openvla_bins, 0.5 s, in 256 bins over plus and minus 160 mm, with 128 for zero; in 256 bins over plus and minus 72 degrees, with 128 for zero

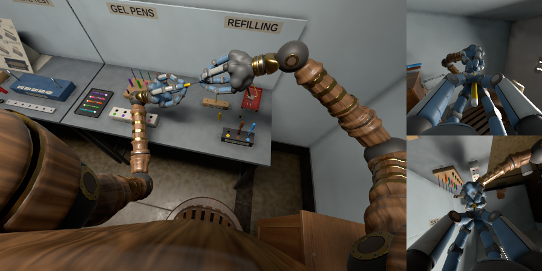R 5 -202 604, -86 6 51, -51 4 -86, 0, tips 0 -9 180, 10 0 179, 0 10 180, -10 0 179. L -85 -196 657, 84 -6 -54, -20 -96 -21, 7, tips 0 13 179, 14 0 179, 0 -14 179, -13 0 180. Camera 772, 0 -48 -88

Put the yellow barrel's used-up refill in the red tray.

207 114 124 130 141 122 0 128 128 128 128 128 128 128 128 128 128 128 128 129 128 128 128 128 128 0 128 128 128 128 128 128 127 128 127 128 129 127
